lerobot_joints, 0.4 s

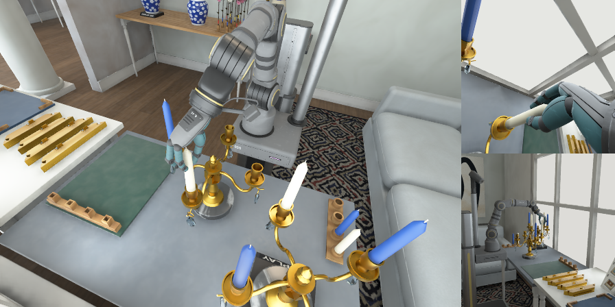R joints 14 10 15 85 -27 55 39, 547 -53 325, -1 -3 -100, 87 -50 0, 14, tips 12 25 105, 20 51 106, 5 53 106. Torso joints 494. Base. Camera 812 114 656, -69 -20 -70, -34 94 7
{"j1.pos": 13.8, "j2.pos": 10.4, "j3.pos": 14.9, "j4.pos": 84.8, "j5.pos": -26.6, "j6.pos": 55.3, "j7.pos": 38.7, "grip.pos": 17, "thumb_x.pos": 12.2, "thumb_y.pos": 25.2, "thumb_z.pos": 104.8, "index_x.pos": 19.6, "index_y.pos": 50.9, "index_z.pos": 106.1, "middle_x.pos": 5.3, "middle_y.pos": 52.7, "middle_z.pos": 105.8, "t1.pos": 494.3, "forward.pos": 0.0, "left.pos": 0.0, "turn_left.pos": 0.0}

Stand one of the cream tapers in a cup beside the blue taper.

{"j1.pos": 13.5, "j2.pos": 11.1, "j3.pos": 15.3, "j4.pos": 76.8, "j5.pos": -25.3, "j6.pos": 62.1, "j7.pos": 35.5, "grip.pos": 34, "thumb_x.pos": 12.5, "thumb_y.pos": 17.4, "thumb_z.pos": 104.7, "index_x.pos": 18.9, "index_y.pos": 60.9, "index_z.pos": 105.8, "middle_x.pos": 5.0, "middle_y.pos": 60.9, "middle_z.pos": 105.8, "t1.pos": 494.3, "forward.pos": 0.0, "left.pos": -0.1, "turn_left.pos": 0.0}
